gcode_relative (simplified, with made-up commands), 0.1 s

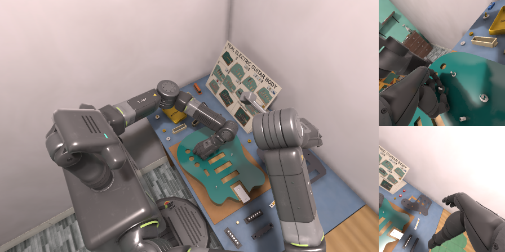R 447 -183 1339, 0 0 -100, 100 0 0, 96, tips 15 -12 123, 21 106 124, 4 106 125, -13 107 122, -28 104 102. L 364 114 870, -2 0 -100, 94 -34 -2, 11, tips 17 -28 106, 18 -65 108, 6 -45 63, -10 -43 56, -22 -42 51. Base. Camera 126 -319 1890, 21 50 -84, 86 -51 -9

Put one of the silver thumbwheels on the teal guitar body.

T2 G91 G1 X0.0 Y-0.3 Z2.6 A0.0 B0.0 C7.0 S15.9
T2 M100 (middle) 0.0 0.0 4.0
T2 M100 (ring) 0.0 0.0 2.0
T2 M100 (little) 0.0 0.0 1.0
